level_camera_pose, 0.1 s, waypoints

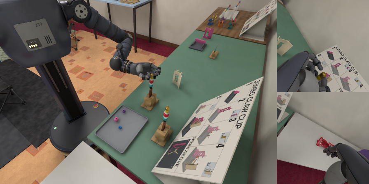R -458 200 176, 0 100 0, 63 0 -77, 96, tips 15 -12 123, 21 106 124, 4 106 125, -13 107 122, -28 104 102. L 61 400 493, 42 0 -91, -91 0 -42, 11, tips 18 -29 107, 18 -66 108, 6 -44 74, -10 -40 66, -21 -39 59. Base. Camera 584, -1 70 71, 100 1 0
R386550294500600500563500423096t500500500i500500500m500500500r500500500l500500500 L515600373542500409409500458011t500500500i500500500m500500500r500500500l500500500 B500500500

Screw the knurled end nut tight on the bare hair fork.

L515600373542501409409500458010t500498500i500503500r500500499l500499499
